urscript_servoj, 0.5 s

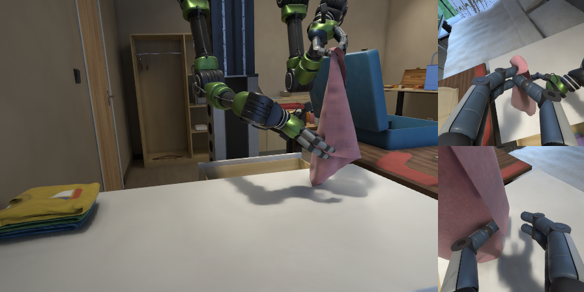R joints -6 11 74 65 -88 19, 594 11 939, 53 63 -56, 76 -65 0, 34, tips 0 -26 145, 12 25 147, -12 24 147. L joints -10 7 133 38 -104 70, 553 65 1204, 78 -16 -61, -42 -85 -31, 0, tips 0 11 144, 12 1 146, -12 0 145. Torso joints 748. Base. Camera 1226 -517 1149, -92 30 -24, 32 95 -4
servoj([-0.0984, 0.1984, 1.2893, 1.1323, -1.5272, 0.3357]) # right
rq_move(187) # right
set_thumb([0.000, -0.026, 0.145]) # right
set_index([0.012, 0.025, 0.147]) # right
set_middle([-0.012, 0.024, 0.147]) # right
servoj([-0.1829, 0.1298, 2.3237, 0.6644, -1.8101, 1.2212]) # left
rq_move(255) # left
set_thumb([0.000, 0.011, 0.144]) # left
set_index([0.012, 0.001, 0.146]) # left
set_middle([-0.012, 0.000, 0.145]) # left
set_torso([0.748])
set_base([0.000, 0.000, 0.0000])

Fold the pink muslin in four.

rq_move(226) # right
set_thumb([0.000, -0.016, 0.145]) # right
set_index([0.012, 0.015, 0.147]) # right
set_middle([-0.012, 0.013, 0.147]) # right
rq_move(254) # left
set_thumb([0.000, -0.011, 0.133]) # left
set_index([0.012, 0.018, 0.136]) # left
set_middle([-0.012, 0.014, 0.137]) # left
